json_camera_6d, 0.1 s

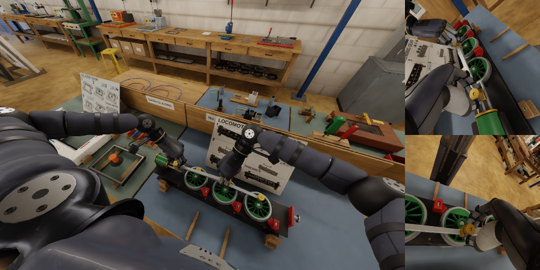R 107 186 559, 1 67 74, -74 50 -45, 18, tips 14 30 124, 24 63 124, 6 63 124, -10 42 57, -22 42 52. L -122 126 613, 0 67 74, -93 -27 25, 17, tips 16 -31 124, 24 -63 125, 6 -63 125, -10 -41 57, -21 -41 52. Base. Camera 720, 0 -67 -74
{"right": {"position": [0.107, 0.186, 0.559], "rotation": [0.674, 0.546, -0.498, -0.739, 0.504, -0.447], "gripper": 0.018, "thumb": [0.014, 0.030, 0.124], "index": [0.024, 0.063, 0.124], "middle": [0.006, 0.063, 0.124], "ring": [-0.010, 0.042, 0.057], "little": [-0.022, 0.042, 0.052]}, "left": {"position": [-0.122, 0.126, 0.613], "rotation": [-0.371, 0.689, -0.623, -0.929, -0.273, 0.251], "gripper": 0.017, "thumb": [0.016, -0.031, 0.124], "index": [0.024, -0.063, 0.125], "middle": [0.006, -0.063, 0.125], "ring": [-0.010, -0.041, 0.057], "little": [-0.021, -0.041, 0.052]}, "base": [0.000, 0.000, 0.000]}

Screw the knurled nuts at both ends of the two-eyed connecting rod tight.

{"right": {"position": [0.107, 0.186, 0.559], "rotation": [0.315, 0.702, -0.639, -0.949, 0.238, -0.206], "gripper": 0.002, "thumb": [0.016, 0.045, 0.120], "index": [0.023, 0.058, 0.123], "middle": [0.006, 0.058, 0.122], "ring": [-0.011, 0.042, 0.056], "little": [-0.021, 0.041, 0.051]}, "left": {"position": [-0.122, 0.127, 0.612], "rotation": [-0.723, 0.513, -0.464, -0.691, -0.534, 0.487], "gripper": 0.002, "thumb": [0.016, -0.040, 0.121], "index": [0.023, -0.058, 0.123], "middle": [0.006, -0.059, 0.123], "ring": [-0.010, -0.041, 0.057], "little": [-0.021, -0.041, 0.051]}, "base": [0.000, 0.000, 0.000]}
